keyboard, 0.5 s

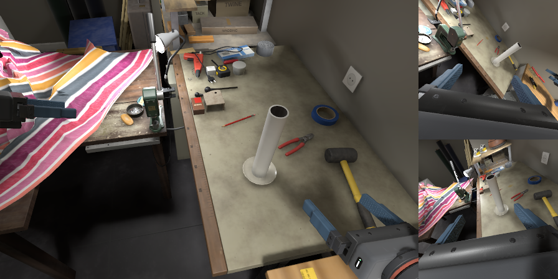R 241 395 193, -21 37 90, 98 13 17, 110. L -320 386 415, 77 47 43, 63 -42 -65, 110. Camera 761, 2 76 65, 100 -3 0

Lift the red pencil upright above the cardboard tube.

R> r45 L> r45 w1
